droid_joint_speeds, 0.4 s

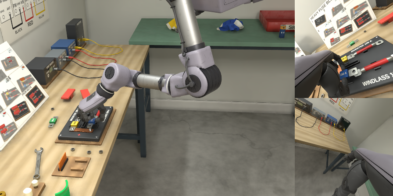R joints -26 60 114 34 -44 31, 408 -474 166, 0 0 -100, 100 0 0, 96, tips 15 -12 123, 26 105 124, 5 106 125, -16 106 122, -40 102 103. L joints -30 5 112 -27 -57 56, 287 359 42, 0 0 -100, -73 -69 0, 10, tips 15 -28 108, 22 -61 110, 5 -45 63, -12 -43 56, -28 -40 51. Torso joints 622. Base. Camera -572 1074 704, 57 -69 -46, -78 -62 -3

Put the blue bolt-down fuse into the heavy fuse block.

[0.00, 0.00, 0.00, 0.00, 0.00, 0.00, 0.00, 0.000, 0.000, 0.000, 0.000, 0.000, 0.000, 0.000, 0.000, 0.000, 0.000, 0.000, 0.000, 0.000, 0.000, 0.000, 0.00, -0.03, -0.07, -0.12, 0.06, 0.15, 1.00, 0.000, 0.000, 0.000, 0.000, 0.000, 0.000, 0.000, 0.000, 0.000, 0.000, 0.000, 0.000, 0.000, 0.000, 0.000, 0.000, 0.000, 0.000, 0.000]
